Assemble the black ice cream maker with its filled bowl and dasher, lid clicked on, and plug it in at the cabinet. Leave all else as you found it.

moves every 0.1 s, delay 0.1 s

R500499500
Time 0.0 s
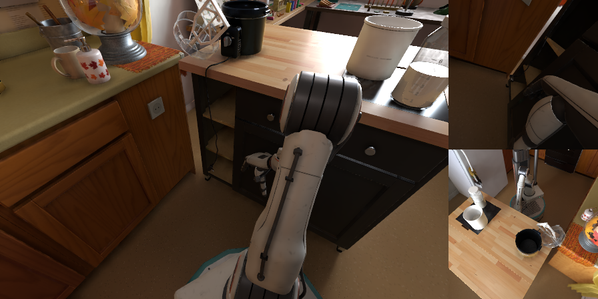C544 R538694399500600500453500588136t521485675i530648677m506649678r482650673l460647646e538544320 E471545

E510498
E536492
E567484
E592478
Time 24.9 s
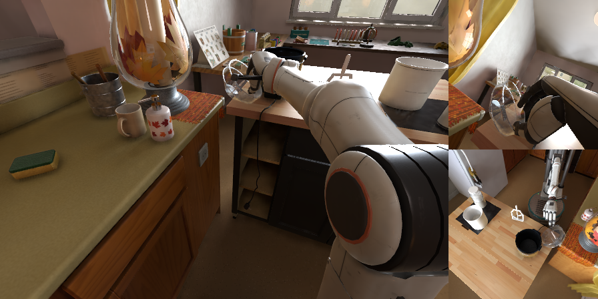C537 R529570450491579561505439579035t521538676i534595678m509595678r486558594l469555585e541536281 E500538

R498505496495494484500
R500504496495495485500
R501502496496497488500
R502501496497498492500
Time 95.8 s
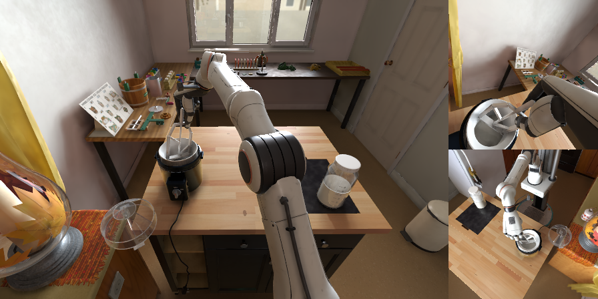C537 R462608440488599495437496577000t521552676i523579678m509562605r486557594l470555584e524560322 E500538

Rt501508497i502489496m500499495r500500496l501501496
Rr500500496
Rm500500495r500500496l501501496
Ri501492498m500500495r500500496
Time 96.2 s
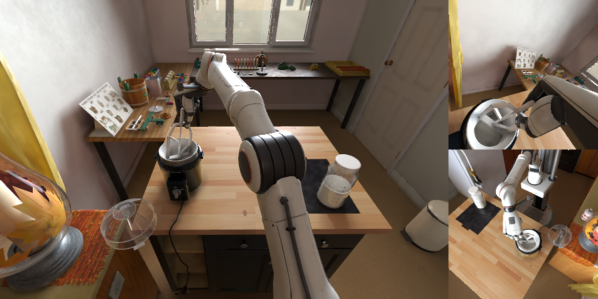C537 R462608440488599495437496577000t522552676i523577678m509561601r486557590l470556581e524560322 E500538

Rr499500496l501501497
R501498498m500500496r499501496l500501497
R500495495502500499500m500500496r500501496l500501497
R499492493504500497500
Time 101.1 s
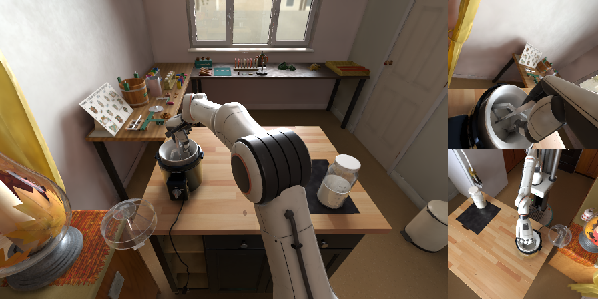C537 R455635434504599515430492571015t521540676i522590678m509563594r486560584l469557577e520552311 E500538

Rt500500501m499498505r500497506l501499506
R501497499m499499505r500498505
R501487499r500500503
R501475499m500501502r500500502
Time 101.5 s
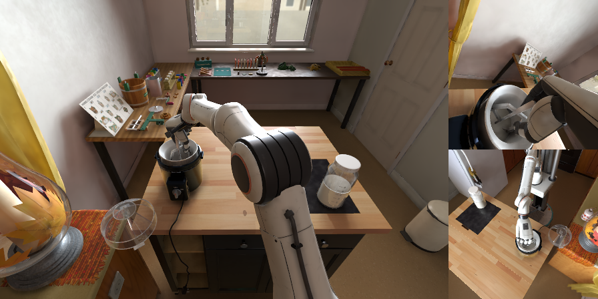C537 R455635434504599515430492571017t521539677i522594678m509560602r486557591l470555584e520552311 E500538

R502465499m500501502
R502462498m500501502
R501461499m500501502
R501463499m500501502
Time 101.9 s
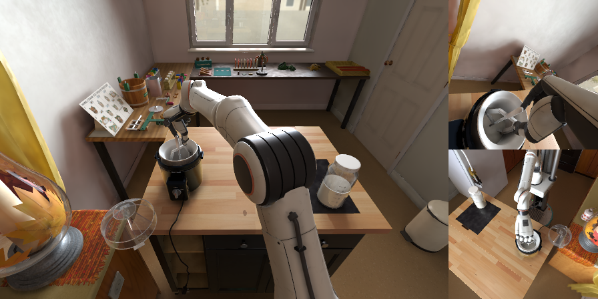C537 R456620434503599515430492571018t521539677i522595678m509561604r486557593l470556584e521550309 E500538

R501468499
R501476499
R501487499
R501495499
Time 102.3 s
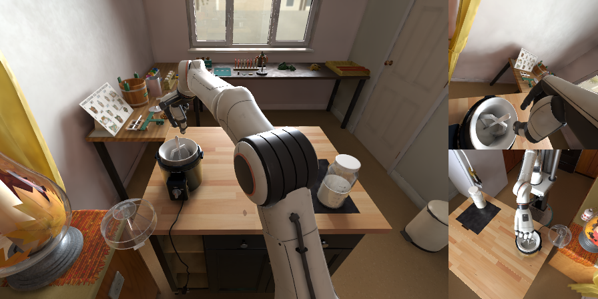C537 R455608434504599515430492571018t521539677i522595678m509561605r486557593l470556584e521550309 E500538

hold
hold
Rt500498500i500502501m500500501
Rt500487502i500514503m499502513
Rt500468503i504532503m497519547
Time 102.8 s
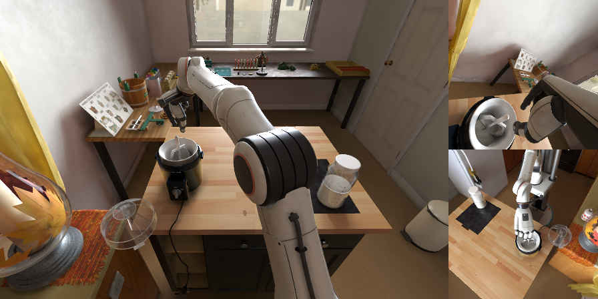C537 R455607434504599515430492571020t521538677i522596679m509561606r486557593l470556584e521551309 E500538

Rt501460501i509543500m496560567
Rt501463497i507533497m497579554
Rt500475495i508521495m503563523
Rm504533502
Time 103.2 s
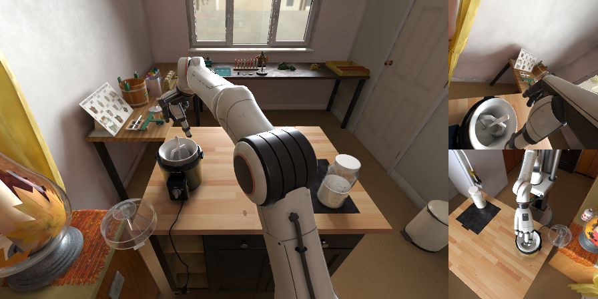C537 R455607434504599515430492571120t522493678i529640679m505629678r486557593l470556584e521551309 E500538

Rm503512499
hold
R500499496500502501500t500506501i501500499m500492500
R499499491500505502500t500511501i501494499m500488500
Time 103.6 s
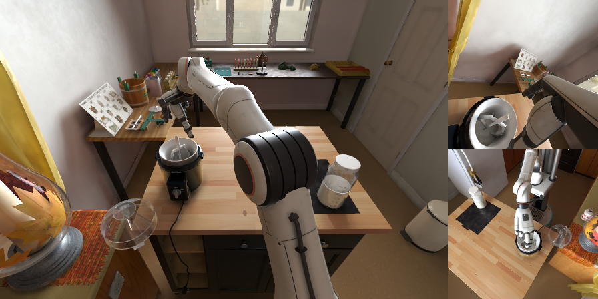C537 R455607434504599515431492572136t521484675i533642679m509648678r486557593l470556584e521551309 E500538

R497498485500508503500t500513501i501494499m500488500
R495497480499511504500t500513500m500488500
R495498479499512505500t500512500i500494499m500488500
R494499479499512505500t500512500i500490499m500488500
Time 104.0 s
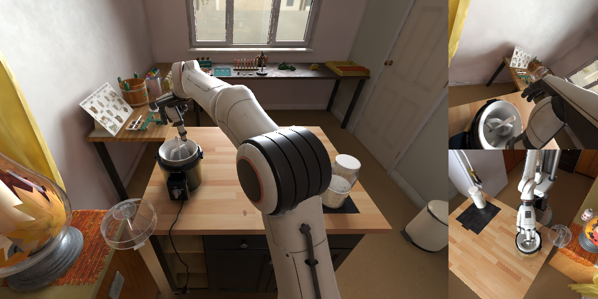C537 R453607426499599513444488582107t521503677i534633678m509629678r486557593l470556584e522545300 E500538

R495499479499512505500t500513500i500490499m500488500
R495499479499512504500t500512500i500489500m500488500
R495499479499512504500t500511500i500487500m500488500
R495499480499512504500t500510500i500487500m500488500
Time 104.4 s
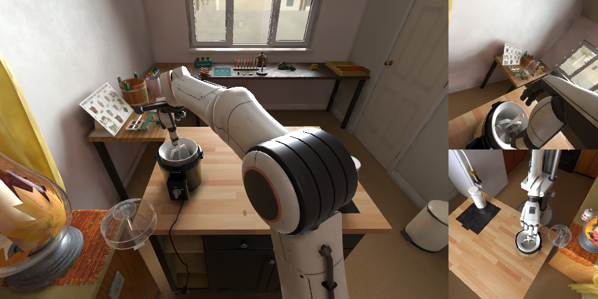C537 R450607419495599513458486590080t521516677i534621678m509616678r486557593l470556584e523542294 E500538

R495499480499512505500t500509500i500488500m500488500
R495499480498512505500t500509500i500488500m500488500
R495499479498512504500t500509500i500488500m500488500
R495499479498512504500t500509500i500488500m500489500
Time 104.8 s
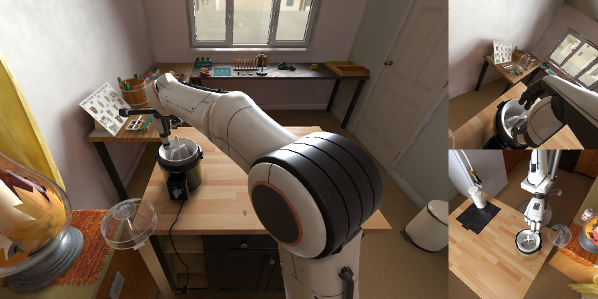C537 R447608409489599512479486597049t521529677i534602678m508598678r486557593l470556584e525539286 E500538

R494499478499512505500t500510500i500489500m500495500
R494499477498513505500t500510500i500496500m500497500
R493500475498514505500t500503500i500497500
R493502474497515505500t500504500
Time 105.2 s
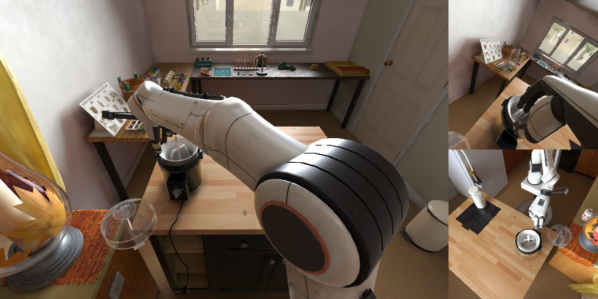C537 R443608400483598513500487599031t521540677i534593678m508592678r486557593l470556584e526537280 E500538

R493506474497516506500t500504499i500496500m500497499l500500499
R493509476497516506500t500502500i500499500m500499500l501500500
R494512478498517506500t500504499i500498499m500498499
R495515480498517506500t500499500i500501500m500501500
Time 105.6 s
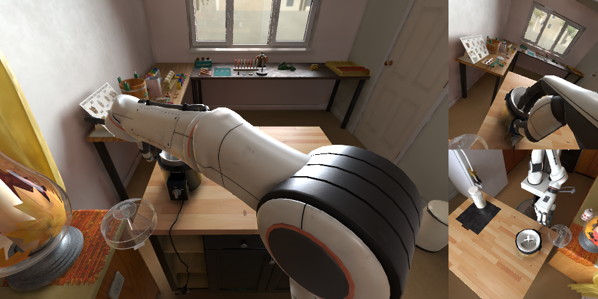C537 R440611391478596514522491597027t521542676i534590678m508590677r486557593l470556584e526536277 E500538

R496519482498517507500
R497523484498517507500
R498525487498516506500
R499527489498515505500
